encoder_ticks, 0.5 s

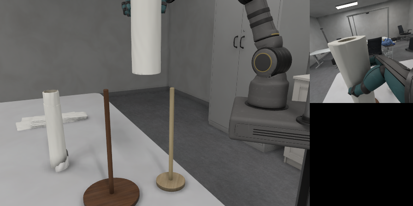R joints 35 20 92 97 6 23 38, 360 431 452, -31 77 -55, 93 38 1, 60, tips 12 4 105, 17 77 106, 3 77 106. Torso joints 538. Camera 141 985 406, 33 -90 -27, -94 -34 0
2447,2277,3091,3151,2120,2305,2486,60,12,4,105,17,77,106,3,77,106,538

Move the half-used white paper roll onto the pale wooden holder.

2752,2355,3399,3332,2083,2281,2482,45,13,20,105,17,66,106,4,73,105,538
